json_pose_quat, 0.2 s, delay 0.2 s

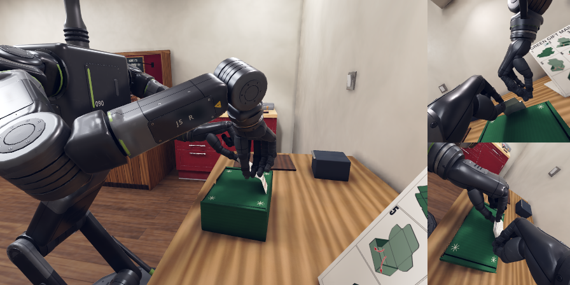R 530 -153 994, -1 0 -100, 26 96 0, 0, tips 14 39 124, 21 48 125, 4 49 125, -12 51 121, -28 53 109. L 507 -89 1012, 68 -11 -72, -73 -11 -67, 0, tips 16 -38 124, 17 -50 125, 6 -45 62, -10 -43 56, -22 -42 51. Base. Camera 555 -633 1189, -20 95 -25, 98 21 -2
{"right": {"position": [0.530, -0.153, 0.994], "rotation": [0.002, -0.132, -0.991, 0.002], "gripper": 0.000, "thumb": [0.014, 0.039, 0.124], "index": [0.021, 0.048, 0.125], "middle": [0.004, 0.049, 0.125], "ring": [-0.012, 0.051, 0.121], "little": [-0.028, 0.053, 0.109]}, "left": {"position": [0.507, -0.089, 1.012], "rotation": [0.207, -0.677, 0.634, -0.311], "gripper": 0.000, "thumb": [0.016, -0.038, 0.124], "index": [0.017, -0.050, 0.125], "middle": [0.006, -0.045, 0.062], "ring": [-0.010, -0.043, 0.056], "little": [-0.022, -0.042, 0.051]}, "base": [0.000, 0.000, 0.000]}

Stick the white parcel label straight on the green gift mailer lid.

{"right": {"position": [0.536, -0.112, 0.981], "rotation": [0.002, -0.134, -0.991, 0.000], "thumb": [0.014, 0.042, 0.123], "index": [0.022, 0.050, 0.125], "middle": [0.004, 0.049, 0.124]}, "left": {"position": [0.478, -0.087, 0.974], "rotation": [0.207, -0.676, 0.635, -0.312], "thumb": [0.016, -0.045, 0.122], "index": [0.018, -0.042, 0.122], "middle": [0.006, -0.045, 0.063], "ring": [-0.011, -0.042, 0.056], "little": [-0.021, -0.041, 0.051]}}
